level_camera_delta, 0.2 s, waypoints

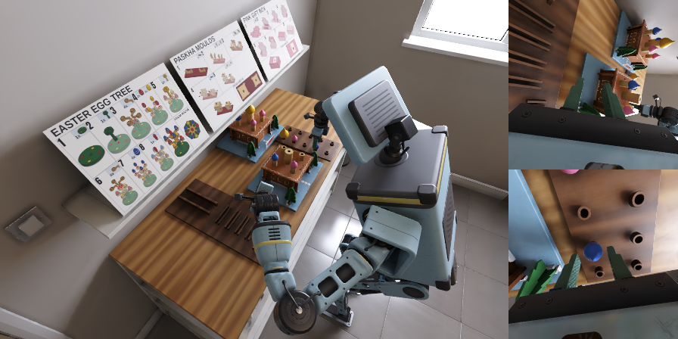R 319 957 1066, 0 100 0, 51 0 86, 48. L 1 836 644, -14 66 74, 37 -66 65, 33. Base. Camera 1858, -1 74 68, 100 1 0

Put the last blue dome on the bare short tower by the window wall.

R500523500501500501500 L500499500501499500500 B500500500
